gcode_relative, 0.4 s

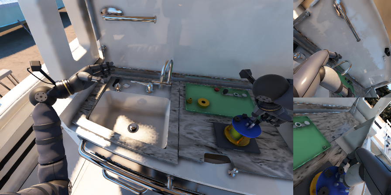R 467 -373 118, 0 0 -100, 26 -97 0, 7, tips 16 31 124, 15 62 125, 7 45 63, -10 42 56, -22 41 51. L 520 204 256, 14 -99 7, -99 -13 8, 96, tips 15 12 123, 21 -106 124, 4 -106 125, -13 -107 122, -28 -104 102. Base. Camera 131 11 542, 69 8 -72, 12 -99 0

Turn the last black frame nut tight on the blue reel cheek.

T1 G91 G1 X-0.5 Y-0.3 Z1.4 A-0.2 B-0.2 C-2.9 S10.9
T1 M100 (thumb) -0.8 -14.3 3.6
T1 M100 (index) -1.2 11.4 3.3
T1 M100 (ring) 0.1 -1.2 0.3
